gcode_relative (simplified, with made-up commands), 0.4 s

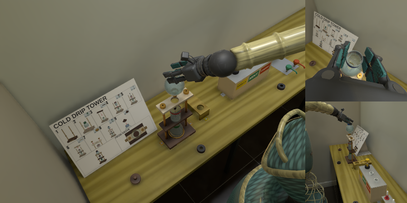R 612 115 1211, 67 47 -57, 57 -82 0, 44. Camera -29 366 1885, 62 -14 -77, -35 -93 -10

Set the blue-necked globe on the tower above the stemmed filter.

G91 G1 X0.4 Y0.8 Z-28.2 A0.0 B0.0 C0.0 S37.7
